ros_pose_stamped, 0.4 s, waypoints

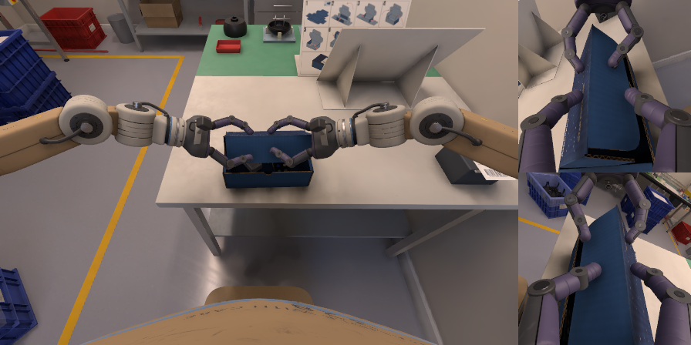R 451 -35 952, 19 88 -44, 92 0 40, 34, tips 0 -12 141, 0 39 147. L 453 28 954, 19 -88 -43, -92 0 -40, 48, tips 0 32 146, 0 -33 146. Base. Head 0 54. Camera 96 0 1341, 58 0 -82, 0 -100 0
right_pose: {position: {x: 0.4513, y: -0.0349, z: 0.9518}, orientation: {x: -0.519, y: -0.671, z: -0.478, w: 0.230}}
right_gripper: {position: 0.0343}
right_thumb: {thumb_x: 0.0000, thumb_y: -0.0121, thumb_z: 0.1406}
right_index: {index_x: 0.0000, index_y: 0.0388, index_z: 0.1469}
left_pose: {position: {x: 0.4528, y: 0.0284, z: 0.9540}, orientation: {x: 0.521, y: -0.667, z: 0.479, w: 0.231}}
left_gripper: {position: 0.0481}
left_thumb: {thumb_x: 0.0000, thumb_y: 0.0321, thumb_z: 0.1456}
left_index: {index_x: 0.0000, index_y: -0.0327, index_z: 0.1465}
base: {forward: 0.0000, left: 0.0000, turn_left: 0.000}
head: {pan: 0.001, tilt: 0.950}

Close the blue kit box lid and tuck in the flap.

right_pose: {position: {x: 0.4508, y: -0.0386, z: 0.9574}, orientation: {x: -0.524, y: -0.666, z: -0.474, w: 0.239}}
right_gripper: {position: 0.0656}
right_thumb: {thumb_x: 0.0000, thumb_y: -0.0409, thumb_z: 0.1452}
right_index: {index_x: 0.0000, index_y: 0.0418, index_z: 0.1469}
left_pose: {position: {x: 0.4517, y: 0.0290, z: 0.9502}, orientation: {x: 0.517, y: -0.670, z: 0.482, w: 0.228}}
left_gripper: {position: 0.0462}
left_thumb: {thumb_x: 0.0000, thumb_y: 0.0332, thumb_z: 0.1468}
left_index: {index_x: 0.0000, index_y: -0.0323, index_z: 0.1471}
base: {forward: -0.0002, left: -0.0001, turn_left: 0.000}
head: {pan: -0.001, tilt: 0.949}
